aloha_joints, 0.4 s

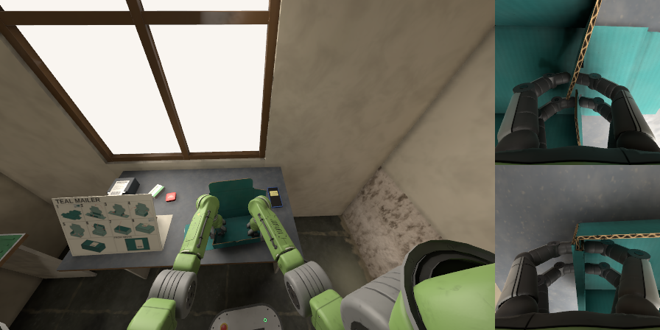R joints -13 -17 59 40 28 -101 -45, 461 -126 19, 0 -5 -100, 2 100 -5, 6, tips 18 -7 126, 18 15 126, -18 16 127, -18 -5 129. L joints -13 -1 40 46 33 -104 -44, 499 101 14, -2 0 -100, -1 100 0, 2, tips 20 0 134, 18 -18 140, -18 -8 130, -18 10 130. Torso joints 798. Base. Camera 113 -11 868, 70 -10 -71, -14 -99 0
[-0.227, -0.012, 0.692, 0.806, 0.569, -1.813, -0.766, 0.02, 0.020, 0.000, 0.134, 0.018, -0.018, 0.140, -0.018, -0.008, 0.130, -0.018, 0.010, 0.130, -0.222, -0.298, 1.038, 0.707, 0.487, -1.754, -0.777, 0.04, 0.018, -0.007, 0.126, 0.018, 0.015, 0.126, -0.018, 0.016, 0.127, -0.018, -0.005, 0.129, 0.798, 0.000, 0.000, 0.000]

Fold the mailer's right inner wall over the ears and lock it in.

[-0.227, -0.062, 0.792, 0.846, 0.623, -1.928, -0.728, 0.19, 0.019, 0.019, 0.134, 0.018, -0.024, 0.133, -0.018, -0.023, 0.131, -0.018, 0.025, 0.130, -0.226, -0.282, 1.018, 0.693, 0.480, -1.737, -0.778, 0.00, 0.018, -0.002, 0.123, 0.018, 0.005, 0.120, -0.018, 0.004, 0.120, -0.018, 0.015, 0.114, 0.798, 0.000, 0.000, 0.000]
